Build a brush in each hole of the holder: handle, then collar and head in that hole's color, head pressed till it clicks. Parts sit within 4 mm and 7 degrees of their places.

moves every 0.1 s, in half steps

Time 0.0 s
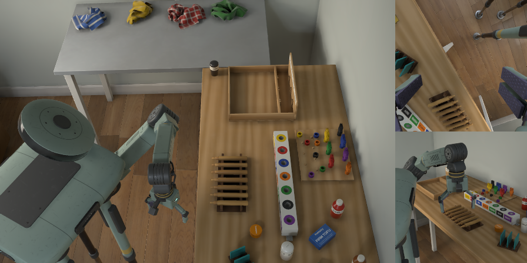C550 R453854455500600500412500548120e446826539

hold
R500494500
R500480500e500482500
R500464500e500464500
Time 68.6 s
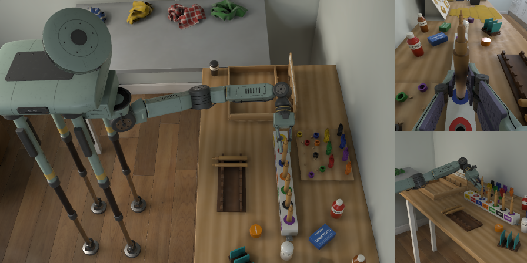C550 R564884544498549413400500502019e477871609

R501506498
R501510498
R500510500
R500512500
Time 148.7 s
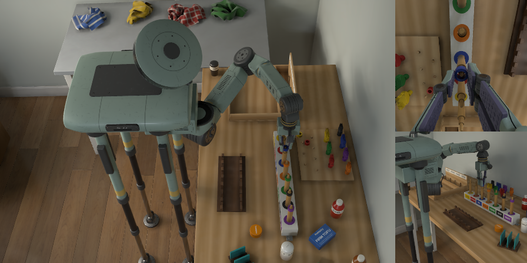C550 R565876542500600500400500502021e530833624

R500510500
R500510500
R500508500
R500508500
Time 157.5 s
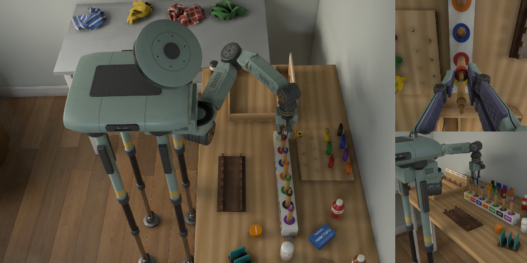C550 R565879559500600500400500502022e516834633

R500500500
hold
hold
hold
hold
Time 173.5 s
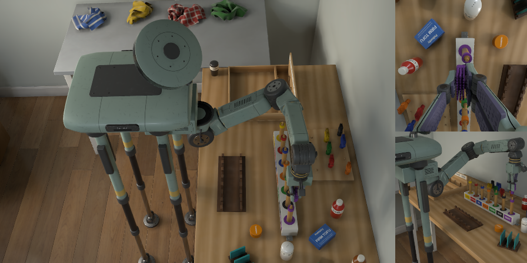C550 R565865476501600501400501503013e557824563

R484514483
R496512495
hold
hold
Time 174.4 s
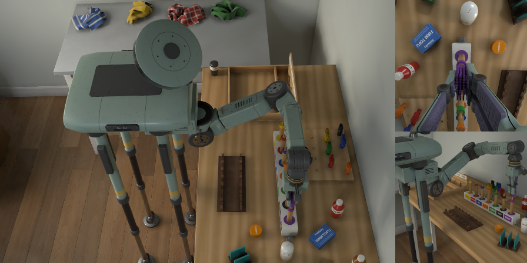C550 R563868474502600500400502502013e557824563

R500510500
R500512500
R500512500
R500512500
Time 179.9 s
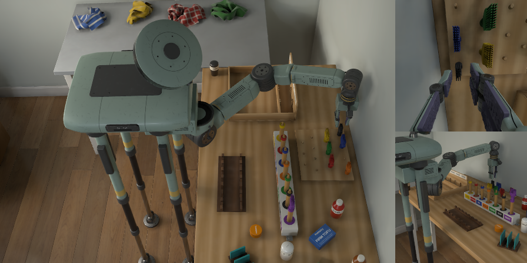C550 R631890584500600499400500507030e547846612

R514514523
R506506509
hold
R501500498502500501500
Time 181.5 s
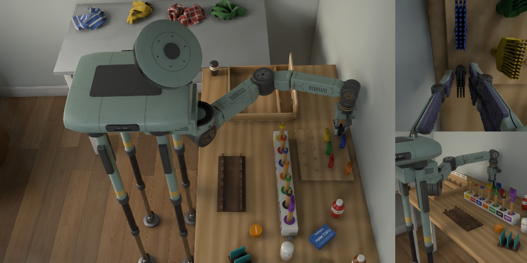C550 R632906586500600500400500503023e547855614

hold
hold
hold
hold
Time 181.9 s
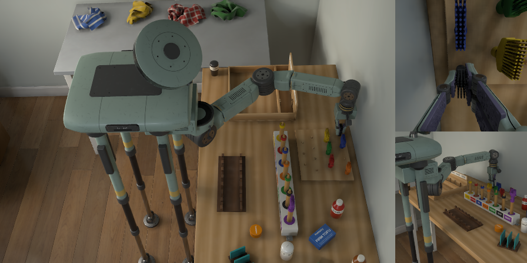C550 R632907586500600500400500503013e547855614

hold
R500488500
R500474500
R500454500
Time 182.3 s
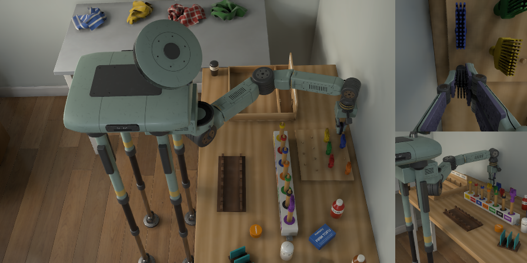C550 R632903586500600500400500503013e547853614

R498434499
R498414496
R494404491
R486402480
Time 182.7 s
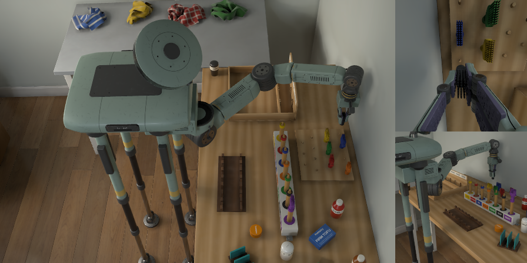C550 R631884585500600500400500503013e547845611

R476404466
R465418450
R453436438
R445456426
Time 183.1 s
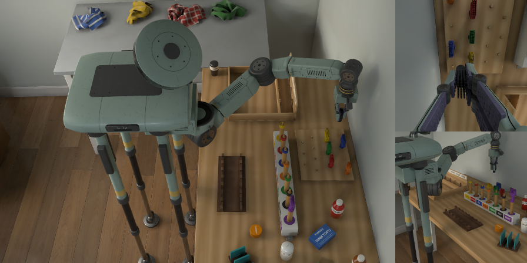C550 R623867573500600501400500503013e545835609

R441474419
R439488416
R437496412
R437500415
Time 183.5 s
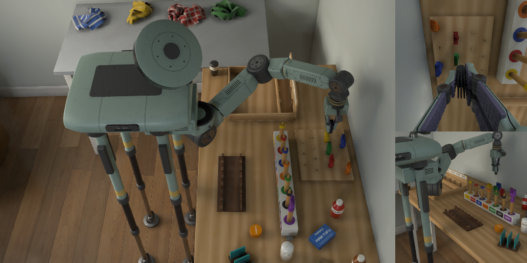C550 R609865555500600501400500503013e543832609

R437502415
R438502413
R438502413
R437500412
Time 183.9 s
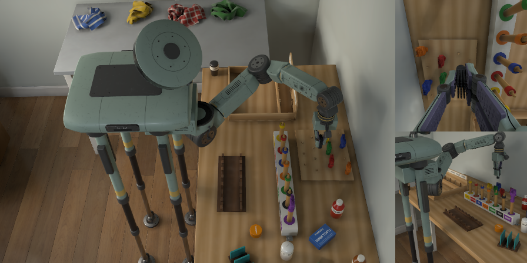C550 R596865536500600501400500503013e544829606

R438500413
R438500413
R438502413
R436500414
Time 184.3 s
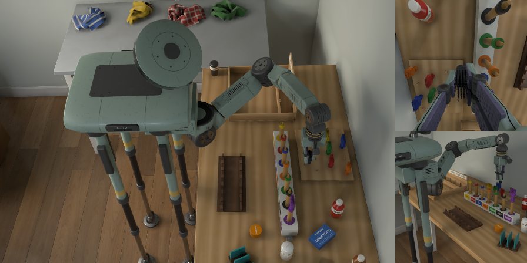C550 R582865517500600501400500503013e547826599

R436500414
R437500415e521492447
R441500417e532512440
R446500424e529514441
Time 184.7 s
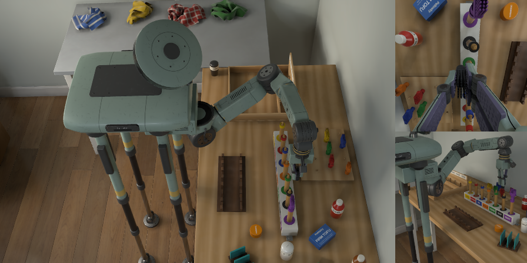C550 R569865498500600500400500503013e552824587

R453502436e518502448
R470508461e509498470
R486514480
R497512493
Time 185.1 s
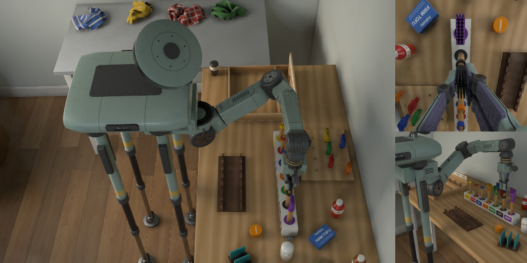C550 R563867491500600500400500503013e555825579

hold
hold
hold
R502502501500498500500
R501506503
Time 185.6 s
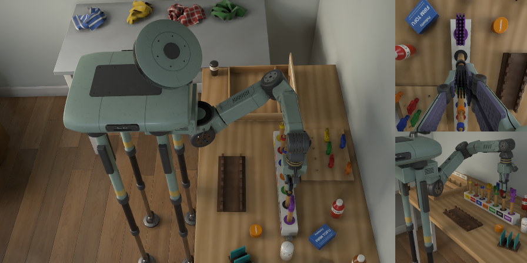C550 R563867491500600500400500502013e555825579

R499508502
R499510502
R500510500
R500510500
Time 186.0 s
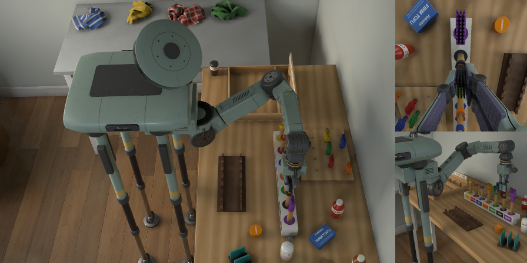C550 R563869491500600500400500502013e555826579

R500510500
R500512500
R500514500
R500512500
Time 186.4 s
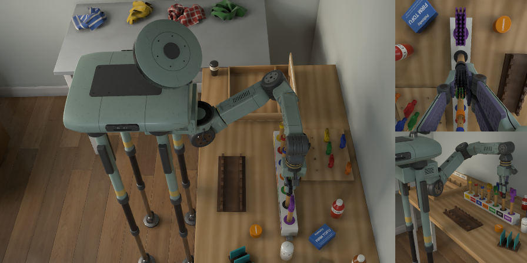C550 R563871491500600500400500502013e556827580

R500514500
R500518500500500500500
R500518500
R500520500
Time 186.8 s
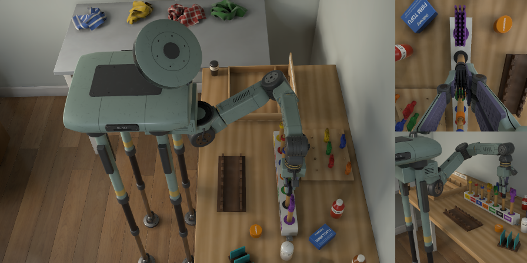C550 R563872491500600500400500502013e556827580

R502524501
R503502499
hold
hold
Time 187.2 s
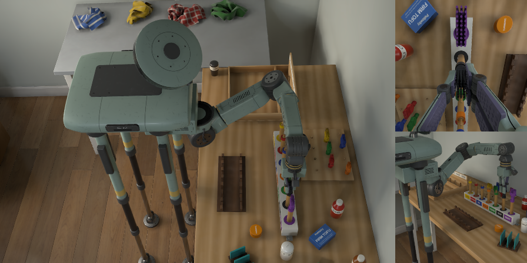C550 R564872491500600500400500502013e556827580

hold
hold
hold
R500500500
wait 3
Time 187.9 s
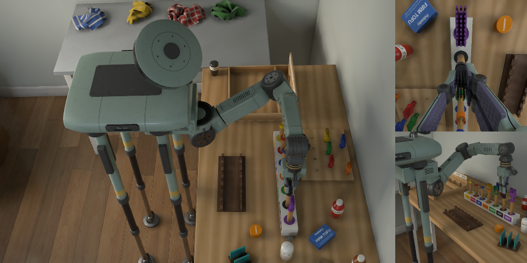C550 R563872491500600500400500502013e556827580

R500500500500500500513
hold
hold
hold
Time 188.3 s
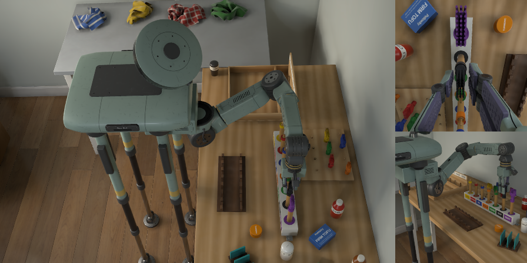C550 R563872491500600500400500502026e556827580

hold
R500492500
R500480500
R499460502
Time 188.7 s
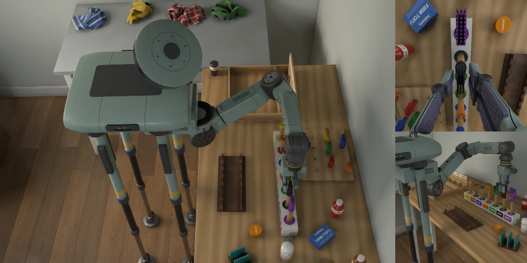C550 R563869491500600500400500502026e555826580

R502442504500500500504
R518446525
R539460552
R555480571500502500500
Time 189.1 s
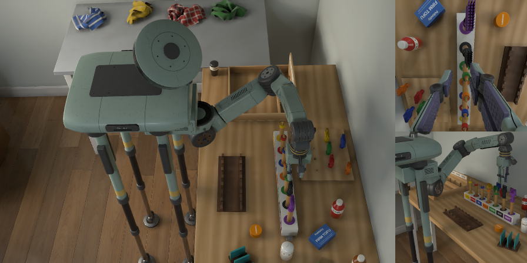C550 R569859499500600499400500502030e553823583

R560494579
R560500582
R561504580
R563510581503502499500
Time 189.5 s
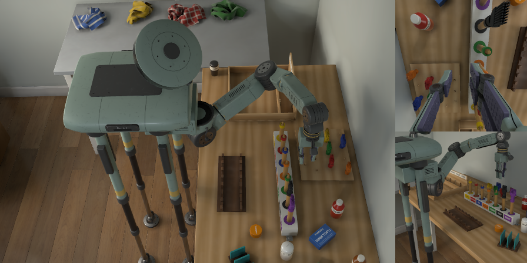C550 R582859516500600499400500503030e550827594

R560516579
R558524578500502500500
R557532575
R557542572501502498500
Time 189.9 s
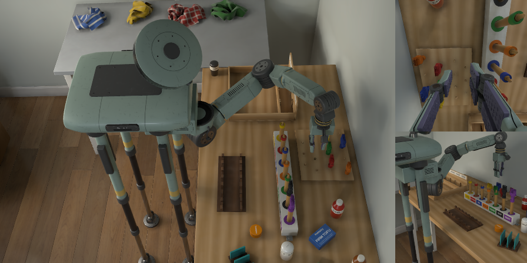C550 R594864531500600499400500505030e548833603

R552550567e482510533
R549556565e480506532
R547558564501502498500
R547564564
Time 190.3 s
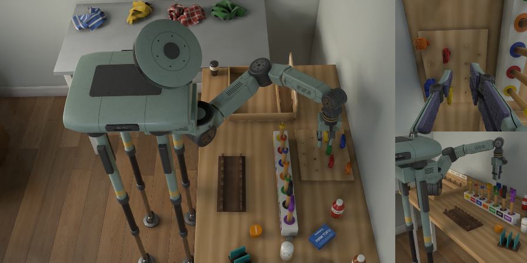C550 R606877548500600500400500506030e545837610

R548564560
R543558557
R536548545500502500500
R525534532
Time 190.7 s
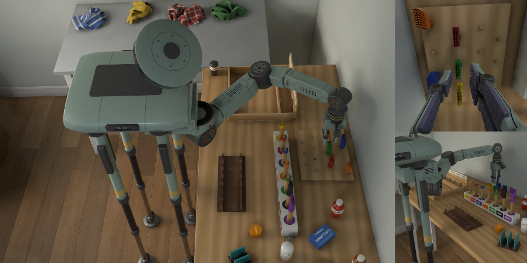C550 R615889559500600500400500507030e545845614

R514520520
R506508509
hold
hold
R500500500
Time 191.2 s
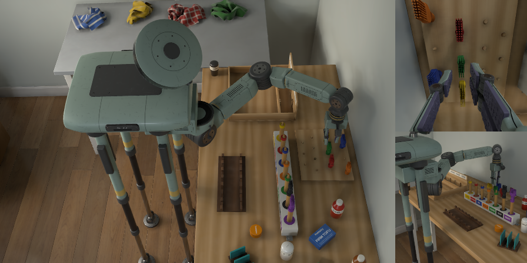C550 R616891561500600500400500507030e545846614

hold
R500508500
R500520500500498500500
R498536499500494500500
R499550497500492500500
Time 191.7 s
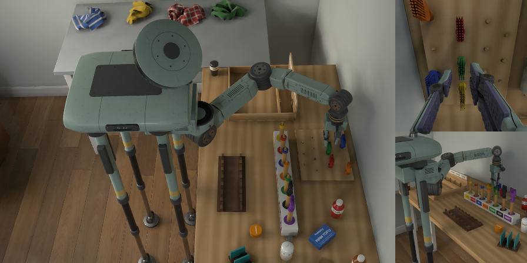C550 R616895561500600500400500505030e545848615

R499552497
R501542498500496500500
R500530500
R500522500500500500477
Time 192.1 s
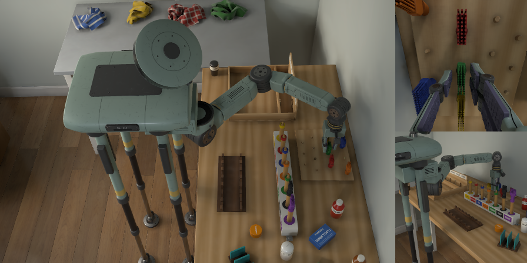C550 R616905560500600500400500502030e545853616

R500512500
R500506500
hold
hold
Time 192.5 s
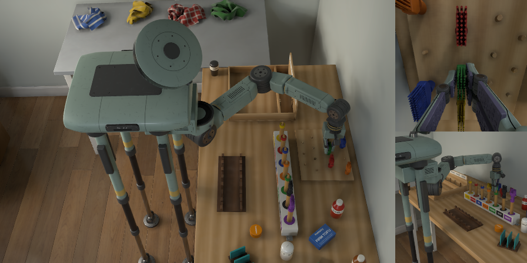C550 R616906560500600500400500502014e545853616

hold
hold
hold
R500490500
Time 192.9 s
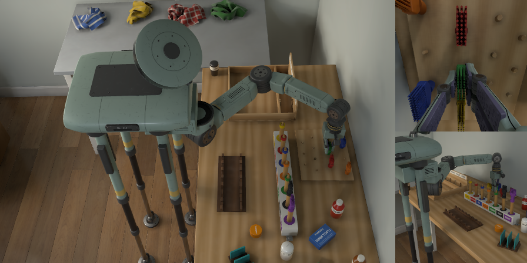C550 R616906560500600500400500502013e545853616

R500474500
R500452500
R498432499
R496410495
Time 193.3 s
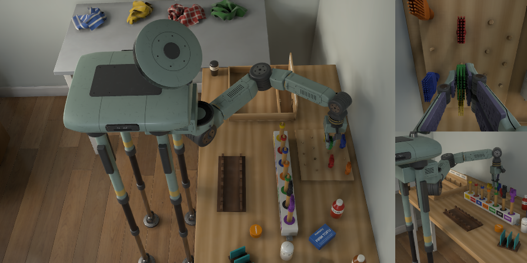C550 R616897560500600500400500502013e545849615

R491400492
R481398481
R468404468
R454422453
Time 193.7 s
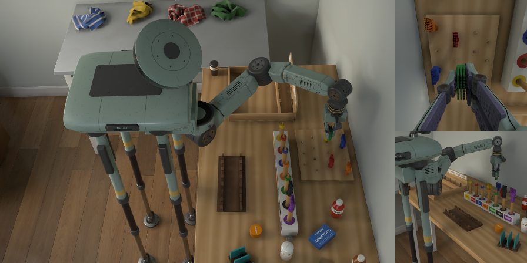C550 R610873555500600500400500502013e544838612

R441436440500500500500
R432458430
R429478428
R425490423
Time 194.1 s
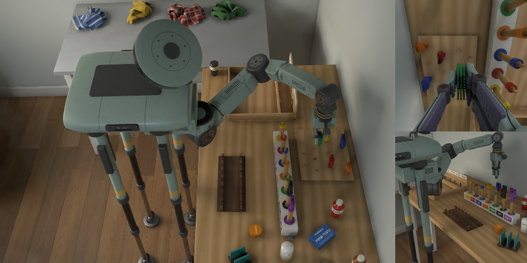C550 R595865540501600500400501502013e543831609

R425498423
R423502422
R425502423
R422500421
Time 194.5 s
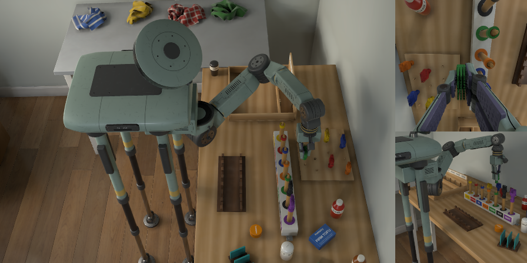C550 R579865523501600500400501502013e544827604

R427500424
R434502431
R442504441e520500463
R464510464e525520475
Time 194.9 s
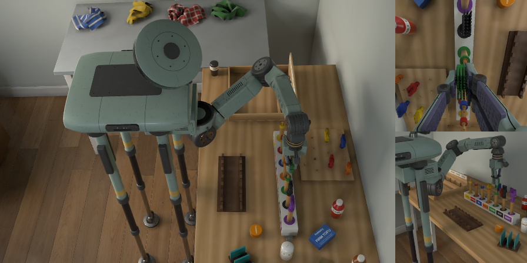C550 R565865509501600500400501502013e547824596

R483514482e519524488
R494512494e512518496
hold
hold
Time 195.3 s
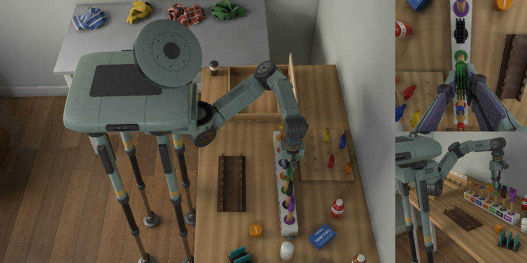C550 R564867508500600500400500502013e550827595

hold
R502502501
R502504504
R501508503
R502510501
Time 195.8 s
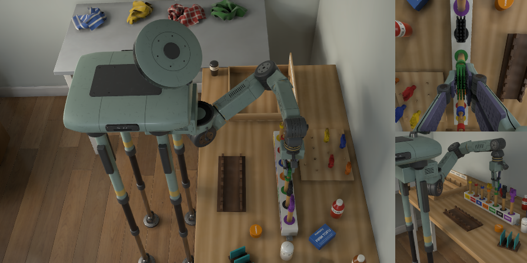C550 R564868508500600500400500502013e550828595

R500510500
R500510500
R500510500
R500512500
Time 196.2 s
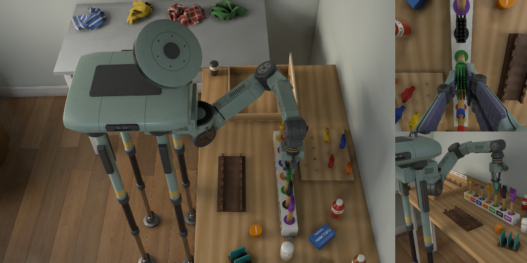C550 R564870508500600500400500502013e550829595

R500514500
R502514501
R502516501
R500518500
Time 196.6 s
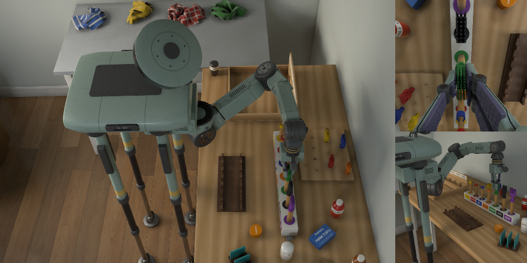C550 R564872508501600500400501502013e551829596

R500518500
R502522501
R503502499500500500500
hold
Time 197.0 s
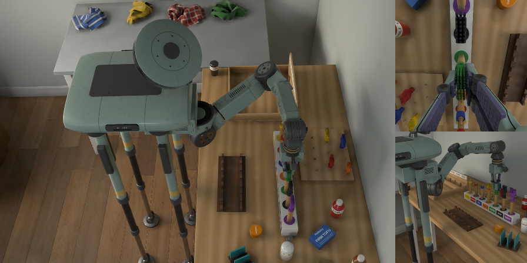C550 R564872508501600499400501502013e551829596

hold
hold
hold
hold
R500502500502500501513
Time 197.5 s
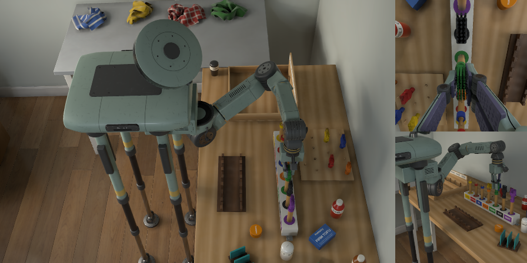C550 R564872508501600499400501502013e551829596

R499502502
hold
hold
hold
